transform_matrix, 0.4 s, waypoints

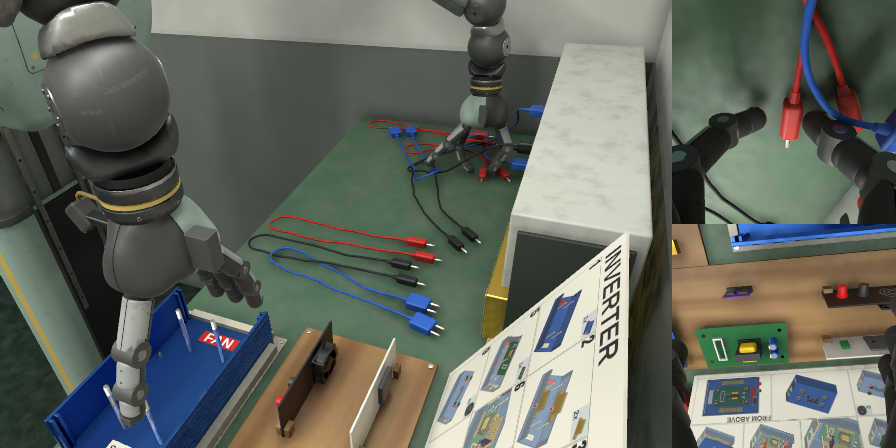R 474 -281 215, 0 0 -100, 0 100 0, 126, tips 0 -75 145, 23 74 147, 0 74 147, -23 74 147. L 590 461 23, 5 -17 -98, 99 12 3, 23, tips 0 22 145, 23 -100 131, 0 -19 146, -23 -102 129. Base. Camera 759 -522 567, -38 73 -57, 91 42 -7
right matrix: -1.000 0.000 -0.002 0.474 0.000 1.000 -0.001 -0.281 0.002 -0.001 -1.000 0.215; gripper: 0.126; thumb: 0.000 -0.075 0.145; index: 0.023 0.074 0.147; middle: 0.000 0.074 0.147; ring: -0.023 0.074 0.147
left matrix: -0.116 0.992 0.051 0.590 0.978 0.123 -0.166 0.461 -0.171 0.030 -0.985 0.023; gripper: 0.023; thumb: 0.000 0.022 0.145; index: 0.023 -0.100 0.131; middle: 0.000 -0.019 0.146; ring: -0.023 -0.102 0.129
base: 0.000 0.000 0.000

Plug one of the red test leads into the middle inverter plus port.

left matrix: -0.099 0.995 0.024 0.589 0.937 0.101 -0.334 0.464 -0.335 -0.010 -0.942 0.017; gripper: 0.025; thumb: 0.000 0.021 0.145; index: 0.023 -0.103 0.129; middle: 0.000 -0.020 0.147; ring: -0.023 -0.102 0.130
base: 0.000 0.000 -0.001
